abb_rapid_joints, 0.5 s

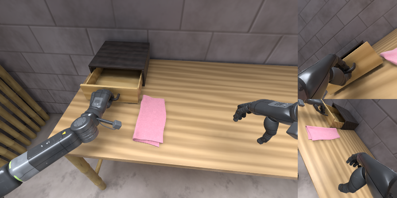R joints 69 85 -61 133 78 -60 22, 378 -278 162, 0 0 -100, 88 47 0, 73, tips 15 3 124, 21 90 125, 4 91 125, -12 91 122, -27 91 109. L joints 22 47 -41 114 -25 -46 75, 552 232 64, 68 0 -73, -73 1 -68, 0, tips 15 -41 123, 20 -50 125, 4 -47 122, -12 -49 121, -28 -56 110. Torso joints 266. Base. Head 6 43. Camera 105 7 556, 68 7 -73, 10 -100 -1
T_ROB_R: MoveAbsJ [68.9,84.9,-61.1,132.8,78.0,-60.0,22.2], vmax, fine, tool0;
T_ROB_R: g_MoveTo 72.5;
T_ROB_R: Set_thumb [14.9,3.0,124.3];
T_ROB_R: Set_index [21.1,90.3,125.3];
T_ROB_R: Set_middle [3.9,90.8,125.0];
T_ROB_R: Set_ring [-12.2,90.9,121.6];
T_ROB_R: Set_little [-26.9,90.6,108.7];
T_ROB_L: MoveAbsJ [22.4,46.9,-41.1,113.9,-25.3,-46.5,74.7], vmax, fine, tool0;
T_ROB_L: g_MoveTo 0.0;
T_ROB_L: Set_thumb [15.1,-40.8,122.9];
T_ROB_L: Set_index [20.4,-49.9,124.9];
T_ROB_L: Set_middle [3.9,-47.1,122.3];
T_ROB_L: Set_ring [-12.2,-49.1,121.2];
T_ROB_L: Set_little [-27.6,-55.6,109.6];
Set_torso [266.1];
Set_base [0.0,0.0,0.0];
Set_head [5.6,43.0];

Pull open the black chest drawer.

T_ROB_R: MoveAbsJ [68.9,84.9,-61.2,132.9,78.0,-60.0,22.2], vmax, fine, tool0;
T_ROB_R: g_MoveTo 72.7;
T_ROB_R: Set_thumb [15.0,3.9,124.2];
T_ROB_R: Set_index [21.0,91.1,125.2];
T_ROB_R: Set_middle [4.0,91.0,125.0];
T_ROB_R: Set_ring [-12.1,91.8,121.5];
T_ROB_R: Set_little [-27.2,92.6,108.5];
T_ROB_L: MoveAbsJ [18.3,48.6,-39.7,118.5,-27.1,-48.7,76.0], vmax, fine, tool0;
T_ROB_L: Set_thumb [20.3,-75.8,102.9];
T_ROB_L: Set_index [19.2,-28.7,113.9];
T_ROB_L: Set_middle [4.5,-42.7,119.6];
T_ROB_L: Set_ring [-11.5,-44.3,119.6];
T_ROB_L: Set_little [-24.7,-48.6,106.9];
Set_base [0.0,0.1,0.0];
Set_head [5.8,43.0];
